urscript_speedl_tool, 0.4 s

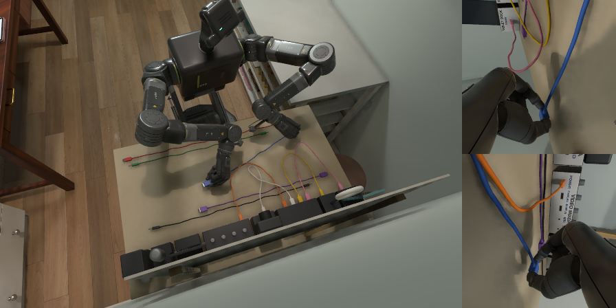R -31 969 333, -69 63 -36, 47 1 -88, 6, tips 16 32 124, 16 62 125, 7 44 65, -10 42 58, -22 41 53. L 348 964 588, 66 63 41, -53 0 85, 7, tips 15 -31 124, 15 -62 126, 7 -44 65, -10 -42 58, -22 -41 53. Base. Camera 997, 5 90 43, 100 -6 0

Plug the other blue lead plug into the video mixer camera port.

speedl(in_tool([-0.074, -0.058, -0.069, -0.07, 0.00, -0.04]), a=5) # right
rq_move(255) # right
set_thumb([0.000, 0.000, 0.000]) # right
set_index([0.000, 0.000, 0.000]) # right
set_middle([0.000, 0.001, -0.005]) # right
set_ring([0.000, 0.000, -0.003]) # right
set_little([-0.002, 0.001, -0.003]) # right
speedl(in_tool([-0.101, -0.046, -0.091, 0.38, 0.01, 0.30]), a=5) # left
rq_move(255) # left
set_thumb([0.000, -0.005, -0.002]) # left
set_index([0.000, 0.006, 0.000]) # left
set_middle([0.000, -0.002, -0.003]) # left
set_ring([0.000, -0.002, -0.003]) # left
set_little([0.000, 0.000, -0.003]) # left
set_base([0.000, 0.000, 0.000])
